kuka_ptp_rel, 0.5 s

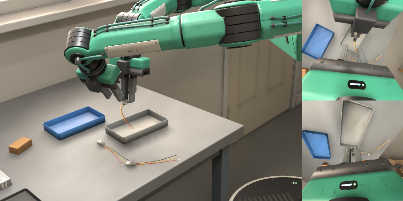R joints 88 -12 -90 49 87 -78 8, 677 209 115, 11 16 -98, -81 59 0, 11. L joints 96 29 -109 48 135 -94 67, 721 255 148, -34 -43 -84, -78 62 0, 30. Torso joints 641. Camera 740 1359 631, -10 -90 -42, -99 13 -5

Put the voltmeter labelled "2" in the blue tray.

R: PTP_REL {A1 -0.09, A2 -0.19, A3 -0.08, A4 0.15, A5 -0.50, A6 0.38, A7 1.88}
R: GRIP(8.1)
L: PTP_REL {A1 -0.46, A2 -0.16, A3 0.16, A4 -0.41, A5 -0.02, A6 0.16, A7 -0.02}
